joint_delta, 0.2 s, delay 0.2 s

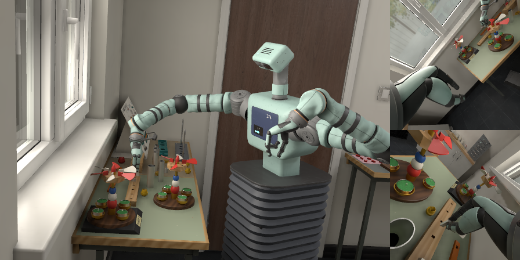R joints 71 59 -71 77 128 -54 -33, 582 -208 102, 2 3 -100, 42 91 4, 0, tips 12 30 104, 16 42 105, 6 36 55. L joints -24 87 61 126 133 -93 33, 340 379 342, 1 0 -100, -90 43 -1, 7, tips 13 -25 105, 13 -54 106, 5 -37 62. Torso joints 241. Base. Camera 1144 1347 689, -46 -86 -23, -89 45 9

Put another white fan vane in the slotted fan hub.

R593528486600536439576500t502512496i501488495m500500499 L500500502500501499501499t500500500i500500500m500500499 B500500500
